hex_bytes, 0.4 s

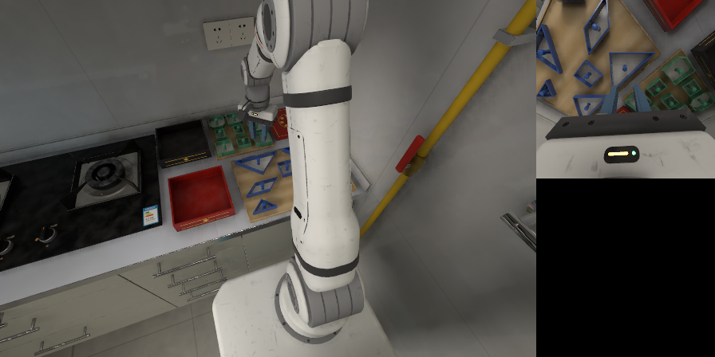R -30 549 587, 0 100 0, -93 0 36, 28. Base. Camera 688, 0 80 60, 100 0 0

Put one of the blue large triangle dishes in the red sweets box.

81B804877800800800BFB7F9800800
